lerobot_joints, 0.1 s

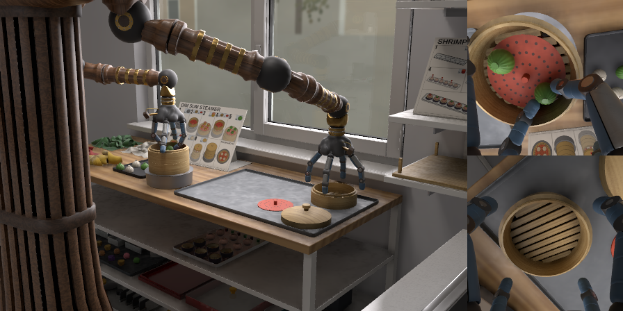R joints 66 71 -101 59 78 -70 -96, 682 -667 83, 0 0 -100, -6 100 0, 185, tips 0 -102 179, 103 0 179, 0 103 179, -103 0 179. L joints 34 65 -100 104 66 -87 11, 590 39 150, -4 -2 -100, -47 88 0, 31, tips 0 25 179, 140 0 162, 0 -26 179, -143 0 160. Torso joints 490. Base. Camera -1127 -1369 670, 82 52 -25, 53 -85 0
{"right_j1.pos": 65.6, "right_j2.pos": 70.8, "right_j3.pos": -101.3, "right_j4.pos": 59.1, "right_j5.pos": 78.4, "right_j6.pos": -70.5, "right_j7.pos": -96.2, "right_grip.pos": 95, "right_thumb_x.pos": 0.0, "right_thumb_y.pos": -102.3, "right_thumb_z.pos": 178.5, "right_index_x.pos": 102.5, "right_index_y.pos": 0.4, "right_index_z.pos": 178.7, "right_middle_x.pos": -0.3, "right_middle_y.pos": 102.8, "right_middle_z.pos": 178.9, "right_ring_x.pos": -102.5, "right_ring_y.pos": 0.1, "right_ring_z.pos": 179.2, "left_j1.pos": 33.5, "left_j2.pos": 65.1, "left_j3.pos": -99.6, "left_j4.pos": 103.5, "left_j5.pos": 65.9, "left_j6.pos": -86.5, "left_j7.pos": 11.0, "left_grip.pos": 16, "left_thumb_x.pos": 0.0, "left_thumb_y.pos": 24.9, "left_thumb_z.pos": 178.8, "left_index_x.pos": 140.5, "left_index_y.pos": 0.0, "left_index_z.pos": 162.4, "left_middle_x.pos": 0.1, "left_middle_y.pos": -26.0, "left_middle_z.pos": 178.7, "left_ring_x.pos": -142.6, "left_ring_y.pos": 0.0, "left_ring_z.pos": 160.1, "t1.pos": 490.0, "forward.pos": 0.0, "left.pos": 0.0, "turn_left.pos": 0.0}

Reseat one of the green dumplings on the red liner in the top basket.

{"right_j1.pos": 65.6, "right_j2.pos": 70.8, "right_j3.pos": -101.3, "right_j4.pos": 59.0, "right_j5.pos": 78.4, "right_j6.pos": -70.4, "right_j7.pos": -96.2, "right_grip.pos": 95, "right_thumb_x.pos": 0.0, "right_thumb_y.pos": -102.3, "right_thumb_z.pos": 178.6, "right_index_x.pos": 102.4, "right_index_y.pos": 0.3, "right_index_z.pos": 178.8, "right_middle_x.pos": -0.3, "right_middle_y.pos": 102.7, "right_middle_z.pos": 179.0, "right_ring_x.pos": -102.4, "right_ring_y.pos": 0.1, "right_ring_z.pos": 179.3, "left_j1.pos": 33.5, "left_j2.pos": 66.0, "left_j3.pos": -98.9, "left_j4.pos": 104.4, "left_j5.pos": 66.8, "left_j6.pos": -87.3, "left_j7.pos": 11.5, "left_grip.pos": 8, "left_thumb_x.pos": 0.0, "left_thumb_y.pos": 23.3, "left_thumb_z.pos": 178.1, "left_index_x.pos": 141.4, "left_index_y.pos": 0.0, "left_index_z.pos": 161.8, "left_middle_x.pos": 0.1, "left_middle_y.pos": -21.8, "left_middle_z.pos": 177.8, "left_ring_x.pos": -137.1, "left_ring_y.pos": 0.0, "left_ring_z.pos": 164.7, "t1.pos": 490.6, "forward.pos": 0.0, "left.pos": 0.0, "turn_left.pos": 0.0}
